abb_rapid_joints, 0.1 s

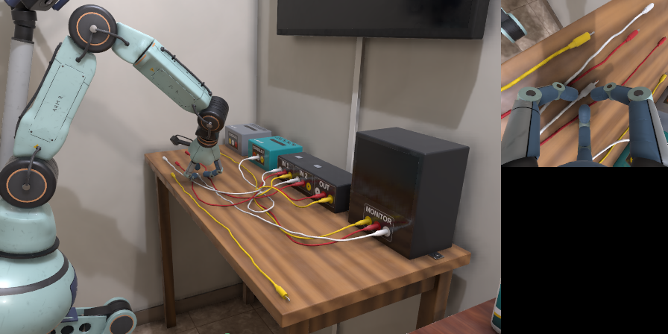R joints 5 8 112 42 58 -61, 437 99 17, 1 54 -84, 88 40 27, 22, tips 0 -19 133, 17 9 132, -17 10 132. Torso joints 24. Base. Camera 45 -1046 436, 42 85 -31, 90 -44 1
MoveAbsJ [5.4,7.9,111.6,41.8,57.5,-60.6], vmax, fine, tool0;
g_MoveTo 22.3;
Set_thumb [0.0,-19.2,132.8];
Set_index [16.5,9.2,132.5];
Set_middle [-16.7,9.8,132.4];
Set_torso [24.2];
Set_base [0.0,0.0,0.0];

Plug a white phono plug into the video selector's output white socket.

MoveAbsJ [5.3,8.5,111.9,42.2,56.9,-61.2], vmax, fine, tool0;
g_MoveTo 22.4;
Set_index [17.0,9.4,132.3];
Set_middle [-17.0,10.1,133.1];
